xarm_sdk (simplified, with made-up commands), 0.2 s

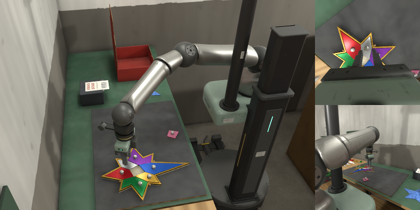R -259 634 53, 0 0 -100, 92 -38 0, 29. Base. Camera -1057 666 960, 76 -15 -63, -18 -98 1
arm.set_servo_cartesian([-259.1, 633.5, 52.9, -180.0, 0.1, 67.6])
arm.set_gripper_position(221)
base.move(0.0, 0.0, 0.0)

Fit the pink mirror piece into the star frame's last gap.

arm.set_servo_cartesian([-238.9, 603.0, 78.5, -180.0, 0.1, 66.8])
